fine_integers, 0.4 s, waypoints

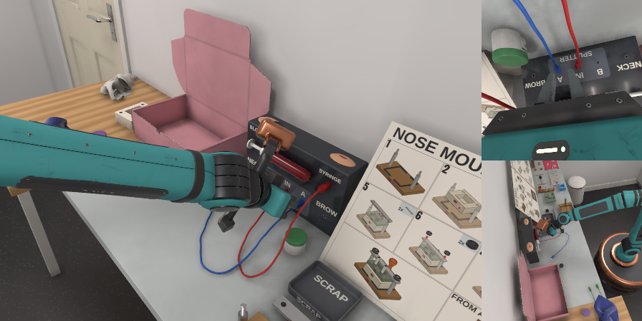R 810 101 72, 75 26 -61, -32 95 0, 25. Camera 470 -372 554, 36 75 -56, 91 -42 3
80962,10135,7156,-3680,22000,1789,2494

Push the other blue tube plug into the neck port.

72525,18566,8338,-8229,21262,3891,2794
